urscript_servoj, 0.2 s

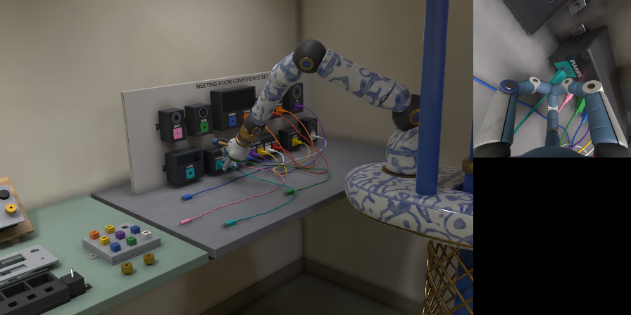R joints -42 53 -30 95 -30 -2 126, 696 165 45, 68 -5 -73, 30 -89 34, 0, tips 0 -9 133, 5 3 130, -8 6 134. Torso joints 515. Base. Camera -556 1262 526, 71 -65 -26, -69 -73 -5
servoj([-0.7367, 0.9325, -0.5290, 1.6569, -0.5233, -0.0322, 2.1954])
rq_move(254)
set_thumb([0.000, -0.009, 0.133])
set_index([0.005, 0.003, 0.130])
set_middle([-0.008, 0.006, 0.134])
set_torso([0.515])
set_base([0.000, 0.000, 0.0000])

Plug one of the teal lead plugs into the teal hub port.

servoj([-0.7147, 0.9401, -0.5114, 1.6306, -0.5275, -0.0205, 2.1898])
rq_move(252)
set_thumb([0.000, 0.005, 0.122])
set_index([-0.009, -0.005, 0.118])
set_middle([0.010, -0.006, 0.116])
set_base([0.000, 0.000, 0.0001])
